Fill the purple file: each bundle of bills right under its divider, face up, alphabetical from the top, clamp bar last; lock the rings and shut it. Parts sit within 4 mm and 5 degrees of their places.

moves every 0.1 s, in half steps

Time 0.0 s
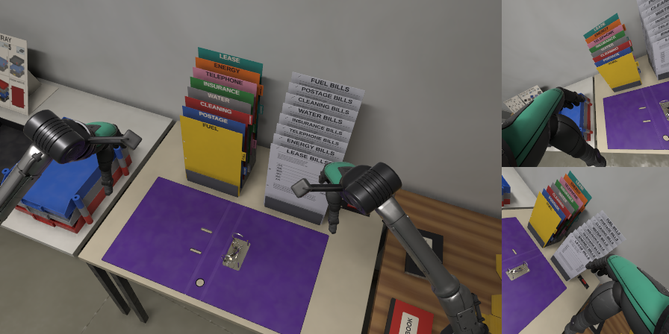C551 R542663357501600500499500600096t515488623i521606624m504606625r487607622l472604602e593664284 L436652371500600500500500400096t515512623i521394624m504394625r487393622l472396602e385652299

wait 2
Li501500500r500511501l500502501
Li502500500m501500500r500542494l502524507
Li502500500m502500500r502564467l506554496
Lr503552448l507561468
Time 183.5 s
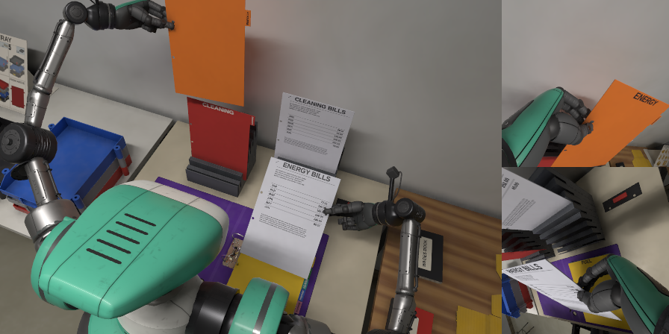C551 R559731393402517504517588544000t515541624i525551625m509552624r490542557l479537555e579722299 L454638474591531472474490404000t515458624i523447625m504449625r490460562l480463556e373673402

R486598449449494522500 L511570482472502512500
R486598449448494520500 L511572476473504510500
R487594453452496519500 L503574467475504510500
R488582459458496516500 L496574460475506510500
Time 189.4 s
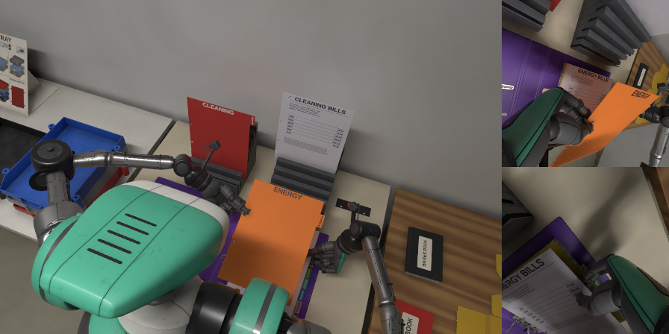C551 R549769379414550508549587488012t515533624i526560625m509561625r490541558l479538556e580720292 L502736397572508431475411463000t516458624i523447625m504449624r490460562l480463556e377696408

R499500492508508462500i498509500m498506500
R507500493505506477500i499502500r500499503l500501501
R513500494i500498501r500500502
R517502493m499499500r500500502l500501501
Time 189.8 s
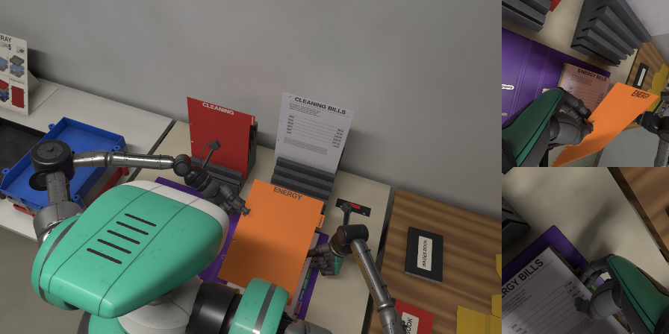C551 R551770378424564514563577489025t515528624i524568625m507567625r490540563l479538558e581714288 L502736397572508431475411463000t516458624i523447625m504449624r490460562l480463556e377696408

R517502491500500500500i499498500r500500502
R521494489r500500502l500501501
R526482488502498502500r500500502
R527468490505494507500
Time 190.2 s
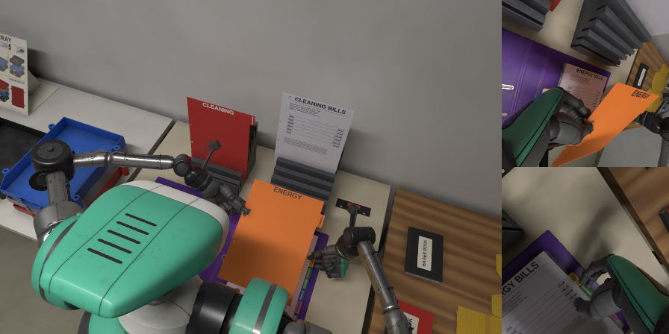C551 R555769376424564514563577490024t515527624i523567625m506566625r490540565l478539559e581709286 L502736397572508431475411463000t516458624i523447625m504449624r490460562l480463556e377696408

R523458492510490511500
R515446494517486518500
R512432496524482525500
R512418498529478530500
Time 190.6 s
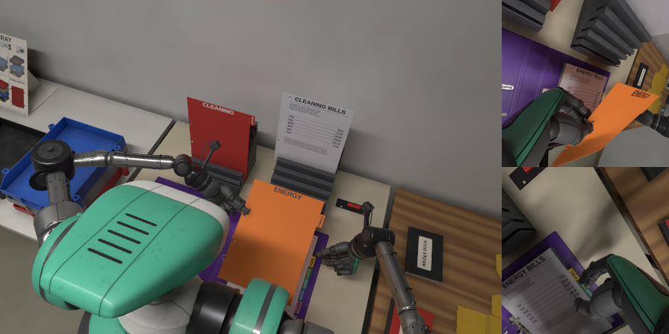C551 R559758374416553513554584504024t515527624i523567625m506566625r490540566l478539559e582696282 L502736397572508431475411463000t516458624i523447625m504449624r490460562l480463556e377696408

R512410498531474534500
R512416500529476532500
R506428501527480528500
R487446506519484521500
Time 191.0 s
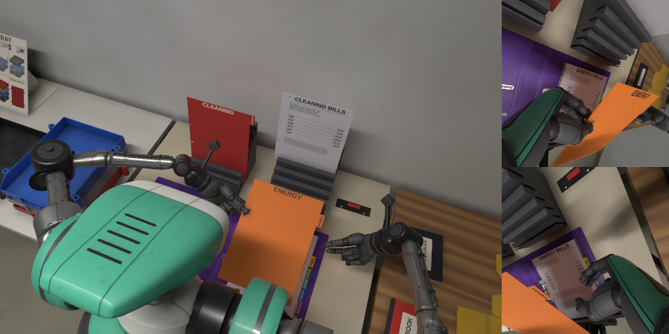C551 R560741374405532508532590529024t515527624i523566625m506566625r490540566l478539559e581687280 L502736397572508431475411463000t516458624i523447625m504449624r490460562l480463556e377696408

R466462513512490514500
R444478521505494507500
R437488524
R445496522
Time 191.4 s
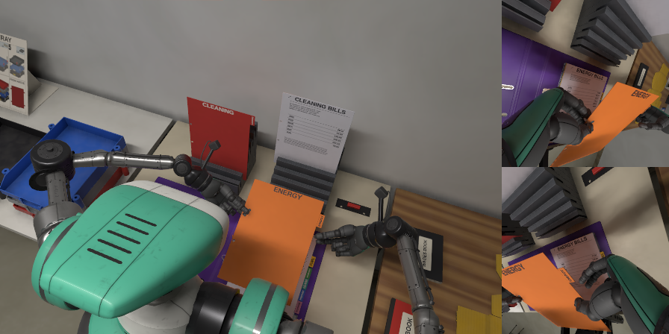C551 R551735377403525504525590535024t515527624i523567625m506566625r490540566l478539559e581692281 L502736397572508431475411463000t516458624i523447625m504449624r490460562l480463556e377696408

R458498516
R477498510
hold
hold
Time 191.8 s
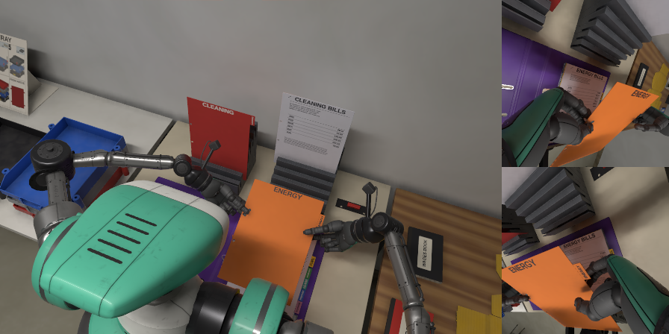C551 R545734380403525504525590535024t515527624i523567625m506566625r490540566l478539559e582697283 L502736397572508431475411463000t516458624i523447625m504449624r490460562l480463556e377696408

hold
hold
hold
R500502500
hold
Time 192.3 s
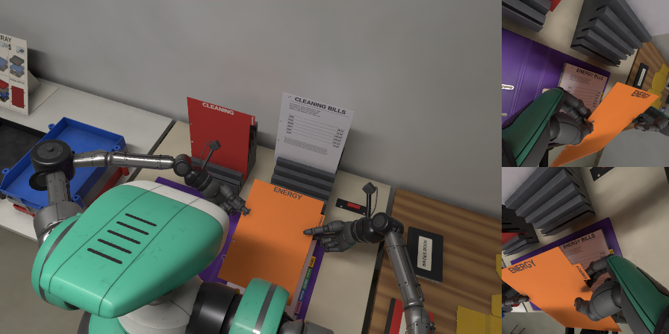C551 R545735380403525504525590535024t515527624i523567625m506566625r490540566l478539559e582697283 L502736397572508431475411463000t516458624i523447625m504449624r490460562l480463556e377696408

hold
hold
Rt500504500i500496500m500496500
hold
Rt500504500i500496500m500496500
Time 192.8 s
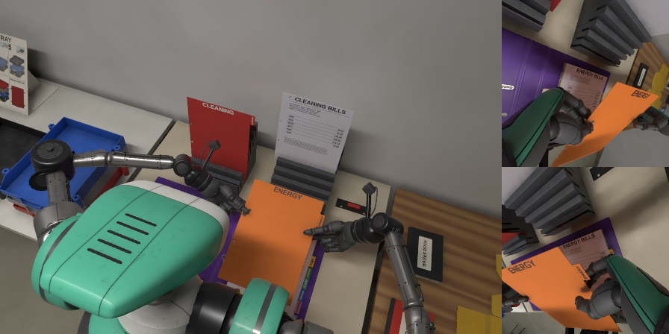C551 R545735380403525504525590535017t515531624i523563625m506563625r490540566l478539559e582697283 L502736397572508431475411463000t516458624i523447625m504449624r490460562l480463556e377696408

Rt500504500i500496500m500496500
Ri500496500m500496500
Rt500503500i500495500m500496500
Rt500504500i500495500m500495500
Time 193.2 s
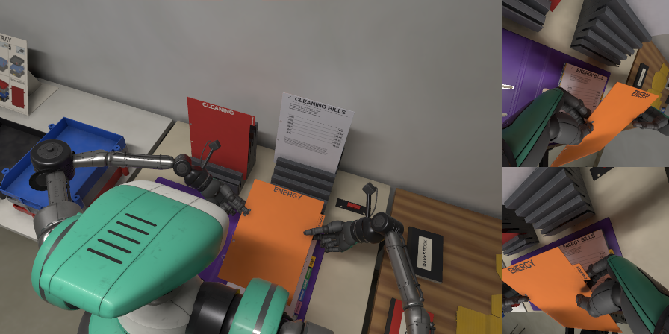C551 R545735380403525504525590535009t515534624i523558625m506558625r490540566l478539559e582697283 L502736397572508431475411463000t516458624i523447625m504449624r490460562l480463556e377696408

Ri500495500m500495500
Rt500504500i500495500m500495500
Rt500504500i500495500m500495500
Rt500504500i500496500
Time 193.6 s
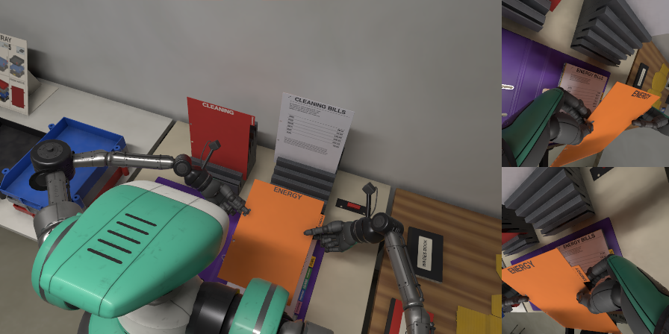C551 R545735380403525504525590535000t515538624i524553626m506552626r490540566l478539559e582697283 L502736397572508431475411463000t516458624i523447625m504449624r490460562l480463556e377696408

Rt500501500i500498500m500499500
Rt501511496i499495498m500495497r500500499l501500499
Rt502523490i497489495m499490494r500500497l501500497
Rt504531484i496485492m498486491
Rt504529485r500500497
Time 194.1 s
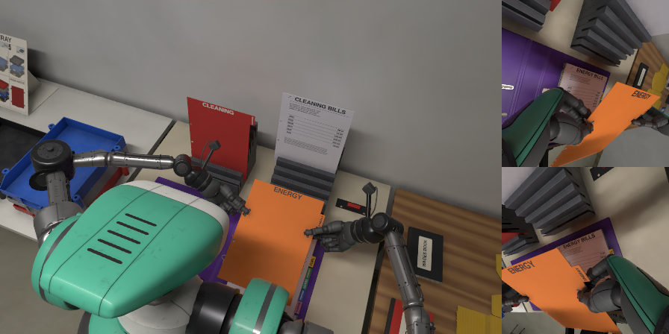C551 R545735380403525504525590535000t515541624i523551625m507551625r490540564l479539557e582697283 L502736397572508431475411463000t516458624i523447625m504449624r490460562l480463556e377696408

Ri496485493m498485492r500500497l501500498
Rt503529485l501501498
Rr500500497l500501498
Ri496484493m499485491r500500497l500500498
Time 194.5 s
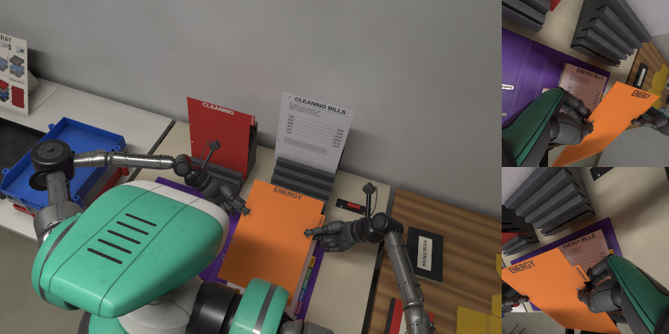C551 R545735380403525504525590535000t515541623i524551625m505551625r490540561l479540555e582697283 L502736397572508431475411463000t516458624i523447625m504449624r490460562l480463556e377696408

hold
Rl502498501
Rr500501499
Ri502483492l502498502
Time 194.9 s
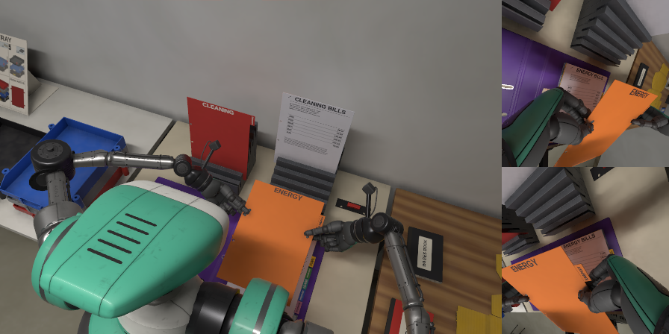C551 R545735380403525504525590535000t514541623i517551625m505551625r490540559l480539554e582697283 L502736397572508431475411463000t516458624i523447625m504450624r490460562l480463556e378696408

Rt505528486
hold
Ri500484493
hold
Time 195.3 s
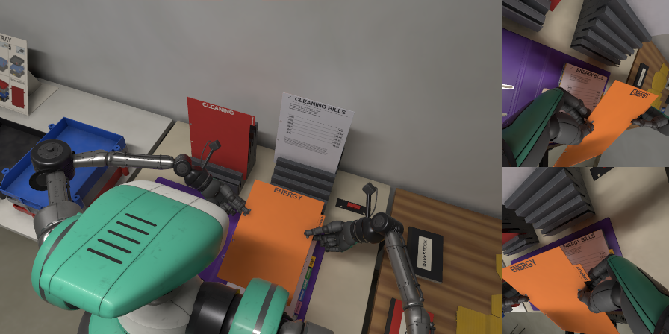C551 R545735380403525504525590535000t515541623i519551625m505551625r491540558l480537555e582697283 L502736397572508431475411463000t516458624i523447625m504450624r490460562l480463556e378696408

hold
hold
hold
R502502498 L498502500t501485494i498507497m500507497l499500500
R502504498 L498506500t499500500i500501500m500501500l500500501
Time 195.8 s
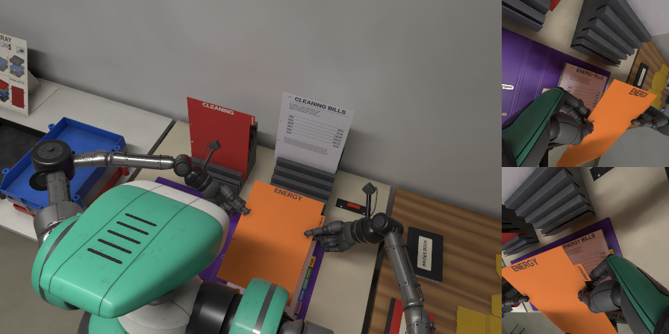C551 R545735380403525504525590535000t514541623i517551625m505551625r491540558l480537555e582697283 L502736397572508431475411463000t516459624i523446625m504449625r490460562l479463556e378696408

R500506500 L498508500t500501500i500499500m500499500l501500500
R500508500 L496506503t500501500i500499500m500498500l501500500
R500508500 L485506508t500501499i500498499m500498499
R502508498 L470504515t500502500i500498500m500497500
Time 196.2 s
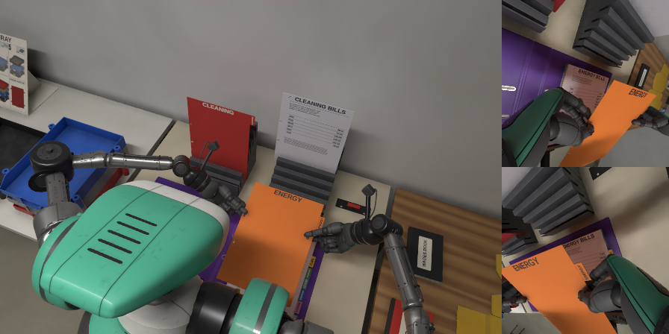C551 R546737380403525504525590535000t514541623i517552625m505551625r491540558l480537555e582697283 L501738398572508432475411463001t516461624i524444625m504447624r490460562l480463556e377697408

R506510497495500505500 L455502521t500502500m500498500
R514514496487500510500 L443498525t500501500i500499500
R525524494478498517500 L435494526m500499500
R533534491471496525500e497570535 L433488524t500501500m501498500r500500502l500499501e448492465
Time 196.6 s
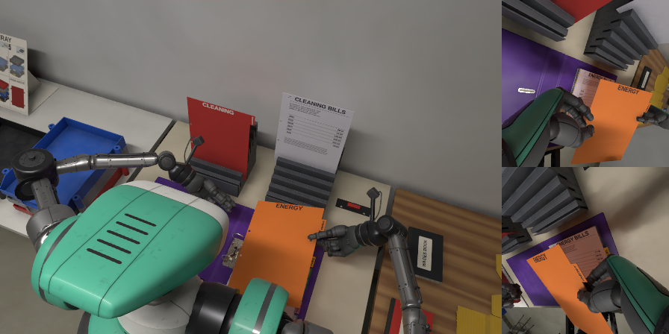C551 R549740379401517501517595526000t516541624i517552625m505548624r491540558l480537555e582704285 L489737403573508432475411463003t516462624i524443625m504445625r490460562l480463556e368699403

R531546489467496525500e494568539 L425482523m501497500
R525554490467498523500 L413476525m502497500r500500503
R511568494468498517500 L401474527t499501500l500499501
R504574499472500512500 L397474530r500500502
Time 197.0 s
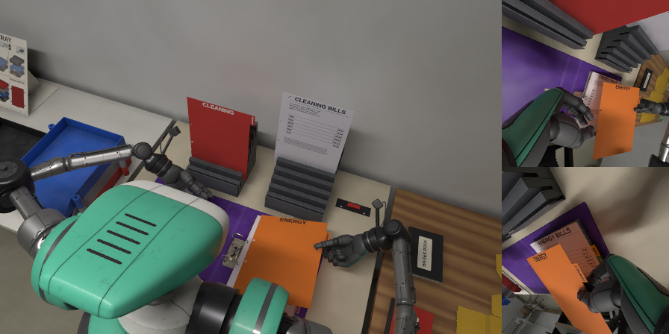C551 R553752377400502497502600504000t516541624i517552625m505549624r491540558l480537555e580717293 L471732408573508432475411463006t515464624i524442625m506442625r491460565l479462558e355697393

R498564502479500505500 L407476528
R496546503486500502500 L425480523l500500501
R498524502 L455486513
hold
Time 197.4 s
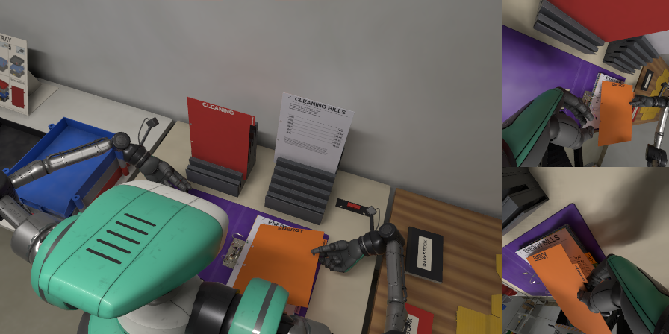C551 R553760378400500497500600495000t516541624i517552625m505549624r491540558l480537555e578723298 L458729412573508432475411463007t515464624i524442625m506442625r491460565l479462559e348696384

R500500500 Ll500499501
hold
hold
hold
hold
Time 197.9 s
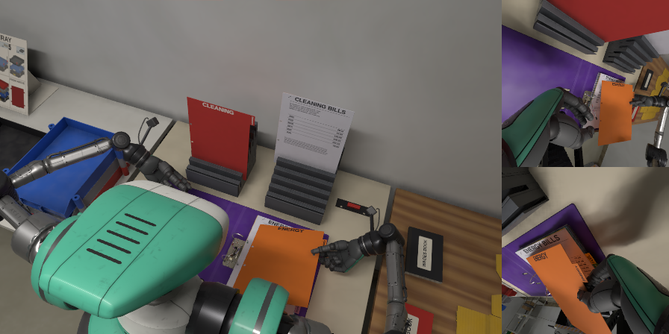C551 R553760378400500497500600495000t516541624i517552625m505549624r491540558l480537555e579723298 L458729412572508431475411463007t515464624i524442625m506442625r491460565l479461560e348696384

R500498500
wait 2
R498500500506500499500 L492498513506500499500
R494500503510502499500 L482496531514498498500
R492500503514502496500 L470494553521496495500
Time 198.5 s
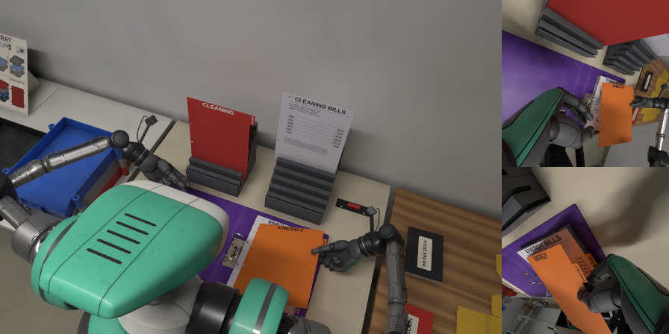C551 R552760378400501498501600499000t516541624i517552625m505549624r491540558l480537555e579723297 L456729415573510432474412459007t515464624i524442625m506442625r491460565l479461560e348696384

R490500503516504496500 L460492571529496494500
R490502503518504495500 L449490589535496493500
R490502503518502497500 L444486599539494492500
R492502503518502497500 L444488601541494490500
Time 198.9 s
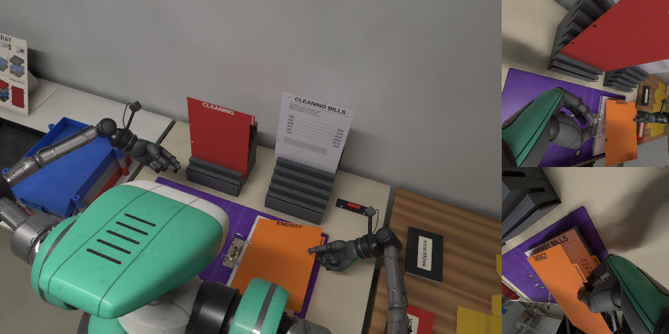C551 R551761379400504500504599510000t516541624i517552625m505548624r491540558l480537555e579721293 L447727432575522438472426439007t515464624i524442625m506442625r491460565l479461560e347696382

R492504503516504496500 L450488597539494490500
R490504503516504496500 L461490589539494492500
R490504503516502496500 L476488584539494492500
R492510503512502498500 L494490578539494492500
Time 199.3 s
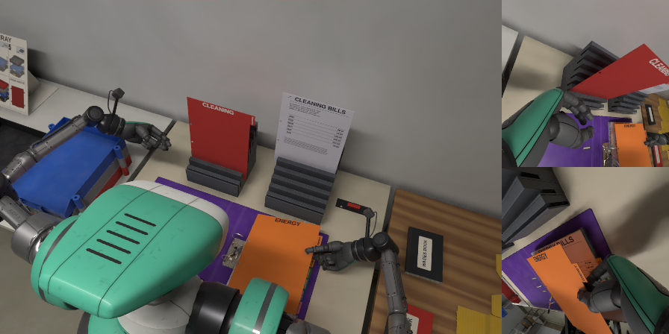C551 R549762380400507503507597521000t516541624i517552625m505548624r491540558l480537555e579719290 L439726452579533449470447420007t515464624i524442625m506442625r491460565l479461560e348696384

R496516501508502499500 L509490573539494490500e515498522
R498520500 L523490571543492489500
R498516500 L533488572545492489500
R498512500497500496500 L534490566541492490500
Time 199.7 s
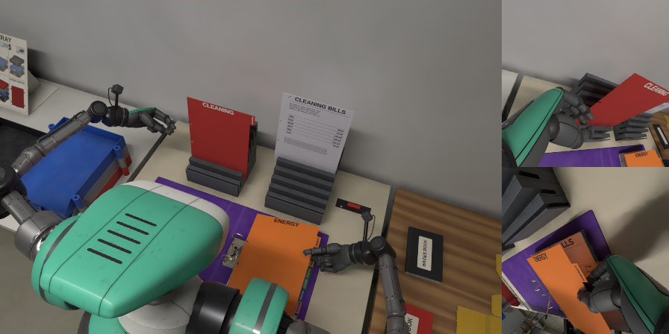C551 R548765380400507504508597525000t516541624i517552625m505548624r491540558l480537555e579720289 L442724467584540463471475408007t515464624i524442625m506442625r491460565l479461560e352696389

R498508500497500494500 L531490556535494491500
R498504500 L522494541527494494500
R500502500500500498500 L516496528519496495500
hold
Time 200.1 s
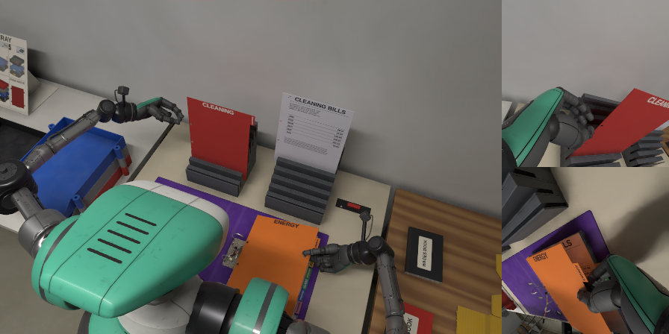C551 R548767380401510504511597523000t516541624i517552625m505548624r491540558l480537555e579720289 L447723477587543474473496404007t515464624i524442625m506442625r491460565l479461560e356699393

R500498500 L503498504
hold
hold
R500498500497502496500t502522490i502487495m500491494l500500501
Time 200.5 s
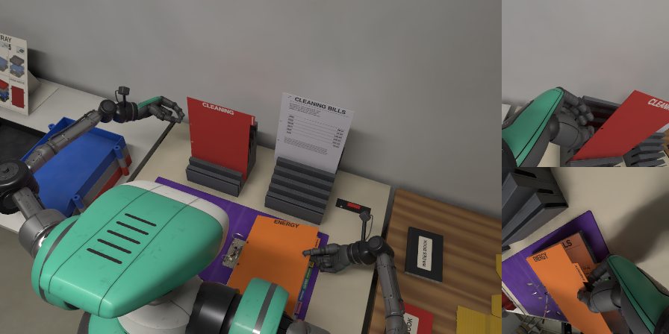C551 R548767380401511504511597523000t516541624i517552625m505548624r491540558l480537555e579720289 L448723478587542475473497404007t515464624i524442625m506442625r491460565l479461560e356699394

R500498498494504489500t501508497i501496498m500497498l500500501
R499498496491508481500t500499500i500501500m500501500l501500500
R499502496486510476500t500499500m500501500l501500500
R503506495483514468500t500499500i499502500m500502500
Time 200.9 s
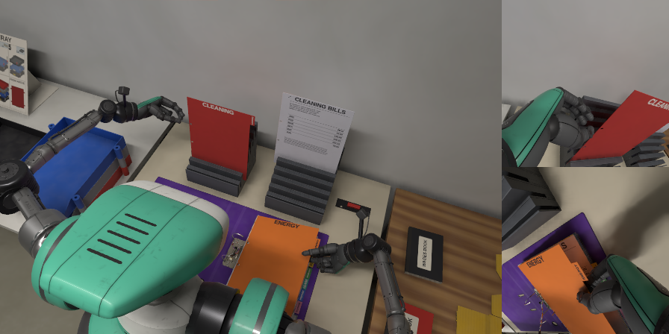C551 R548768380404525508526595515000t515538624i516554626m504550624r490541558l480537555e580716288 L448723478587542475473497404007t515464624i524442625m506442625r491460565l479461560e356699394

R507510495480516461500t500498500i499502500m500502500
R511508492477518457500t500497500i500504500m500505500r500500502l500500501
R509504493477518457500
R509504495480516463500t500499500i503503500m500504501r500500504l499501502
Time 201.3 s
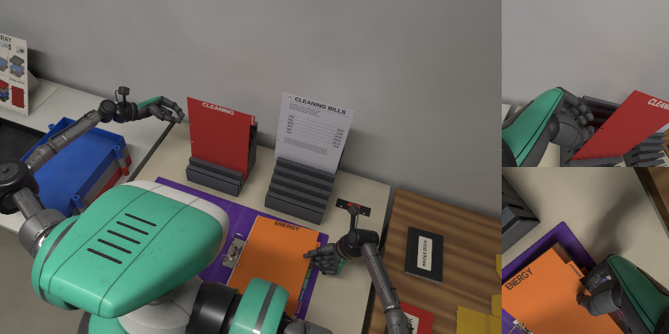C551 R550770379417554514554584496006t515536624i516557626m504556624r491540560l480537556e581711287 L448723478587542475473497404007t515464624i524442625m506442625r491460565l479461560e356699394

R512504496485512468500i504501500m502502501r500500504l500501502
R513502494491508481500i505501500m502502501r500500504l500501502
R515500494
R515504492i502500500r499500502
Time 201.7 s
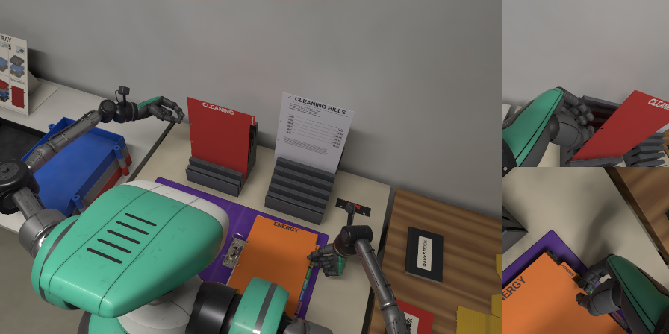C551 R553771378424563514562577489007t515536624i522559626m506558625r491540564l479538558e581711288 L448723478587542475473497404007t515464624i524442625m506442625r491460565l479461560e356699394

R517504493i501500500l500500501
R523494490i501500500
R529482492500498500500r500500501
R529470504503492504500i501500500l500501500
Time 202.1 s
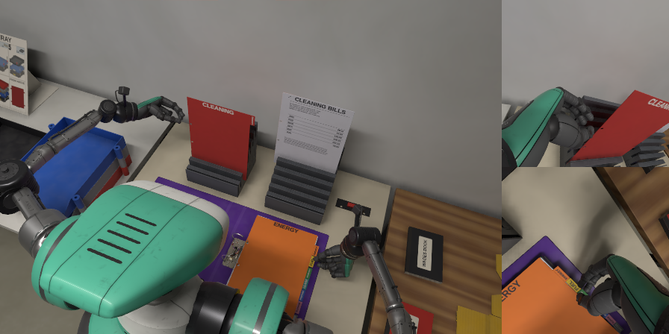C551 R558770376424563514562578490007t515536624i523558626m506558625r490540566l479538559e582708287 L448723478587542475473497404007t515464624i524442625m506442625r491460565l479461560e356699394

R527462518507486509500
R528452538511480517500
R529444556515474522500
R531434570518466526500
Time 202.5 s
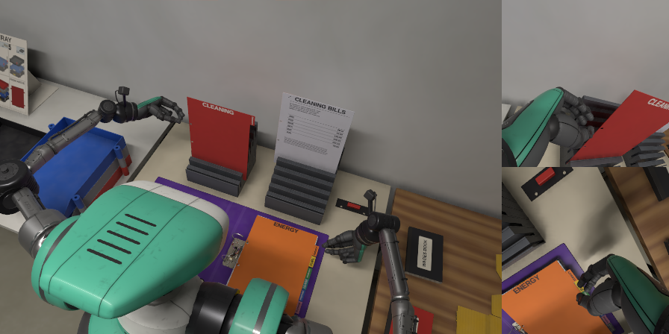C551 R564759385415552506553585506007t515536624i523558626m506558625r490540566l479539559e581714293 L448723478587542475474497404007t515464624i524442625m506442625r491460565l479461560e356699394

R532428578522464527500e491542600
R530426576526466524500
R527430571529472516500
R526434567535480507500
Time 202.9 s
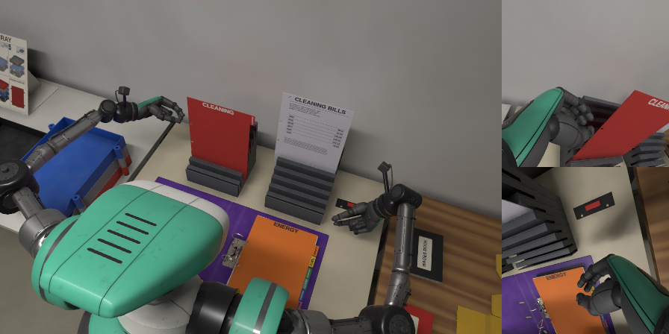C551 R570744400409540494536588532007t515536624i523558626m506558625r490540566l479539559e579720312 L448723478587543475474497404007t515464624i524442625m506442625r491460565l479461560e356699394

R526432567544488499500
R527430569553496492500
R529428570559502487500
R529424574564504484500
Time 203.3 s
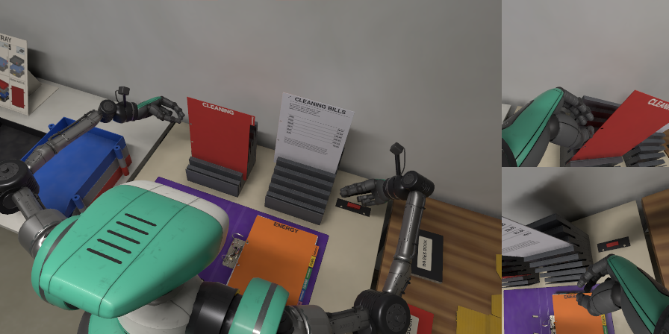C551 R575730414411545506539567563007t515536624i523558626m506558625r490540566l479539559e578719320 L448723478587542475473497404007t515464624i524442625m506442625r491460565l479461560e356699394

R530420578568504484500
R530420580570504483500
R530424576568504484500
R527432569562504485500
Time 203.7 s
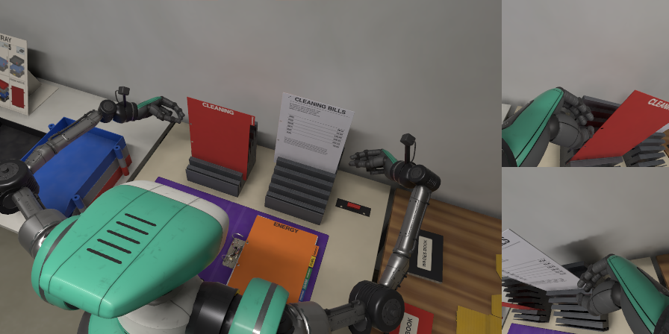C551 R581714431416546529545527585007t515536624i523558626m506558625r490540566l479539559e576719324 L448723478587542475474497404007t515464624i524442625m506442625r491460565l479461560e356699394

R523442559553502488500
R517458544539502492500
R510472529528504496500
R506486513514504498500
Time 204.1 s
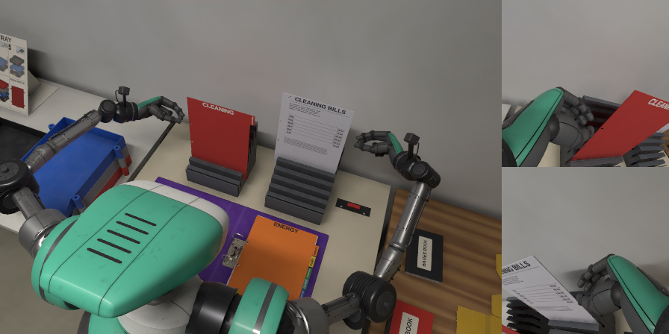C551 R584706440419541542547502588007t515536624i523558626m506558625r490540566l479539559e574720330 L448723478587542475473497404007t515464624i524442625m506442625r491460565l479461560e356699394

hold
hold
R500500500500500500500
hold
hold
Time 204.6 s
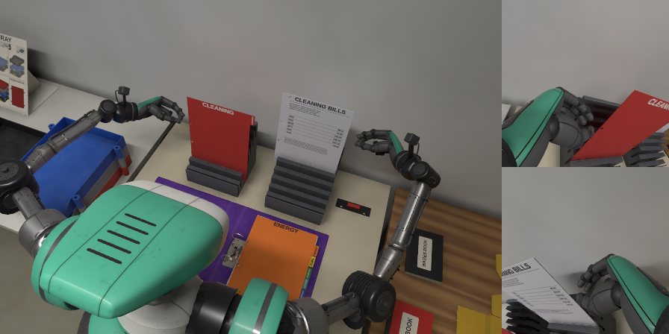C551 R585706440419541542547502588007t515536624i523558626m506558625r490540566l479539559e574720330 L448723478587542475473497404007t515464624i524442625m506442625r491460565l479461560e356699394

R488500502 L515498494
R477498506 L530498487
R469498511 L538498484
R470498513 L536500484
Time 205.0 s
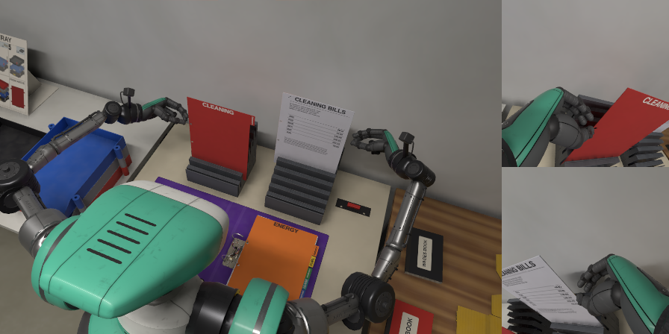C551 R581705441419541542547502588007t515536624i523558626m506558625r490540566l479539559e573722330 L453722476587543475473497404007t515464624i524442625m506442625r491460565l479461560e357699394

R472500512e500502498 L534500487
R471498510 L528500488
R475498508 L517498493
R479498507
